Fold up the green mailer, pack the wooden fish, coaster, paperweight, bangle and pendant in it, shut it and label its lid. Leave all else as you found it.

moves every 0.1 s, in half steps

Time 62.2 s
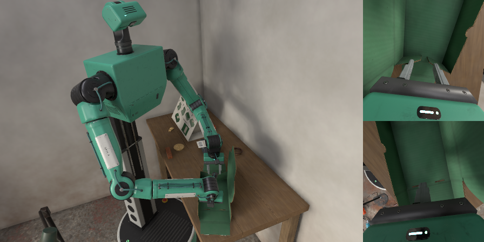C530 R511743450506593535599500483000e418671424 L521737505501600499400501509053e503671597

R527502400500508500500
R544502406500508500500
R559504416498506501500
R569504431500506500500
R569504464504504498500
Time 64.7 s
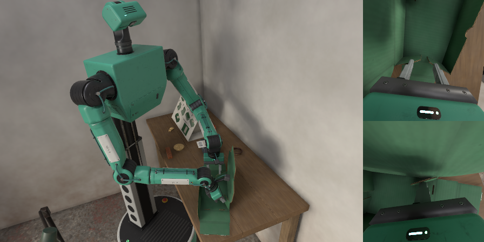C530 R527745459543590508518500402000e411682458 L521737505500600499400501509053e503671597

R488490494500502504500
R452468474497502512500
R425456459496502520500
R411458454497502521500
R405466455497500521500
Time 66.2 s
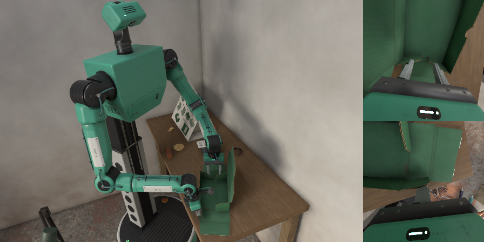C530 R494745441514599502514500401000e395682448 L521737505501600499400501509053e503671597

R561498535499512512500
R547500551499512512500
R524502564499512512500
R503504565498512510500
R486504558499512503500
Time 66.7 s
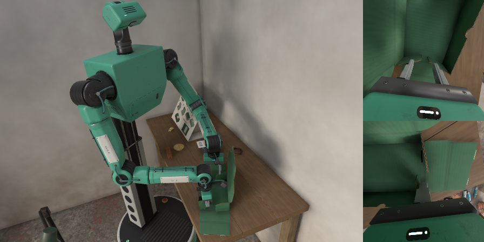C530 R504744454503600500503500400000e410682457 L521737505501600498400502509052e503671597

R475504545500510500500
R474502533501506502500
R480502518500502504500
hold
R503484496500502500500
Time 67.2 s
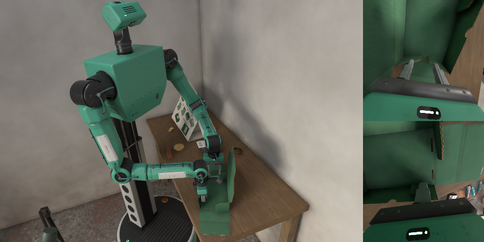C530 R500745462501600500499500400000e407683462 L521737505501600498400501509053e503671597

R516450479501506497500
R526434457501510497500
R525450432500508500500
R520472413499506503500
R517486405
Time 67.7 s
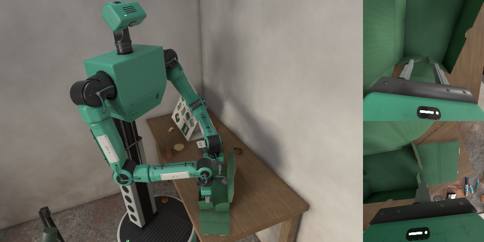C530 R505733447502600500492500400000e412681455 L521737505500600498400501509053e503671597

R516496404501502502500
R510504402499502503500
R507512403499502503500
R501524406
R499542420
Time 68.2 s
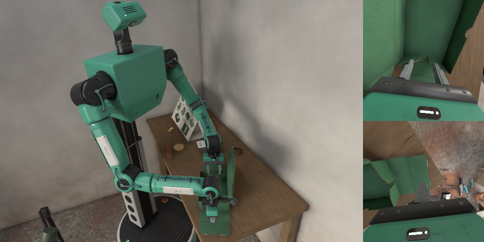C530 R508735420500600500490500400000e418677441 L521737505501600499400501509053e503671597

R498566445497500499500
R499566470
R499536489
hold
hold
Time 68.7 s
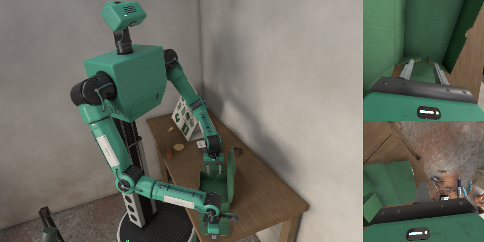C530 R508747411500600500490500400000e421675438 L521737505501600499400501509053e503671597

hold
hold
hold
R500498504
hold
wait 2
